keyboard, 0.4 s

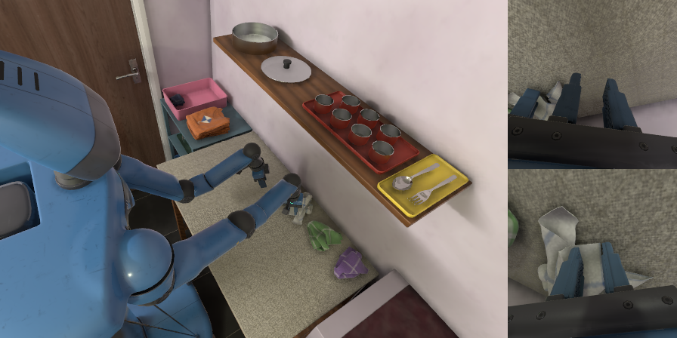R 259 1127 752, 17 99 3, -97 16 20, 26. L 122 1060 864, 31 95 7, -1 -7 100, 31. Base. Camera 1147, 5 75 66, 100 -7 0

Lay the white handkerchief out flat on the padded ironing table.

R> d3 f4 l1 x11
